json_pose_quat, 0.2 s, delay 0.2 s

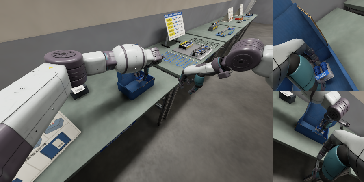R 604 -268 209, -1 0 -100, 80 60 -1, 16, tips 21 33 153, 23 83 155, 9 55 93. L 882 -40 79, 0 0 -100, -72 -70 0, 45, tips 21 -25 153, 29 -91 155, 6 -92 154. Base. Camera 203 -1 584, 71 0 -70, 0 -100 0
{"right": {"position": [0.604, -0.268, 0.209], "rotation": [0.004, -0.445, -0.895, 0.003], "gripper": 0.016, "thumb": [0.021, 0.033, 0.153], "index": [0.023, 0.083, 0.155], "middle": [0.009, 0.055, 0.093]}, "left": {"position": [0.882, -0.040, 0.079], "rotation": [0.002, -0.922, 0.388, 0.002], "gripper": 0.045, "thumb": [0.021, -0.025, 0.153], "index": [0.029, -0.091, 0.155], "middle": [0.006, -0.092, 0.154]}, "base": [0.000, 0.000, 0.000]}

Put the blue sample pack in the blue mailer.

{"right": {"position": [0.604, -0.268, 0.210], "thumb": [0.022, 0.033, 0.153], "middle": [0.009, 0.054, 0.092]}, "left": {"position": [0.882, -0.039, 0.035], "rotation": [0.003, -0.921, 0.390, -0.003], "gripper": 0.031, "thumb": [0.022, -0.037, 0.151], "index": [0.029, -0.083, 0.154], "middle": [0.007, -0.088, 0.153]}}
